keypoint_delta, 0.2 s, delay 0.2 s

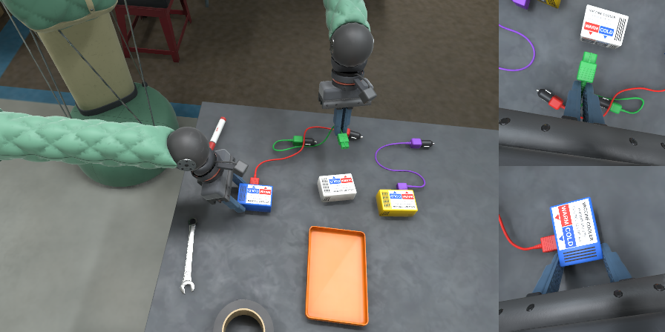R -17 810 426, 50 87 -5, -10 0 -100, 55. L 223 737 570, 4 94 -34, -99 1 -10, 5. Camera 831, 0 85 53, 100 0 0

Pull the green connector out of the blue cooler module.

R499501500500500490502500510 L500501501506500500496500499
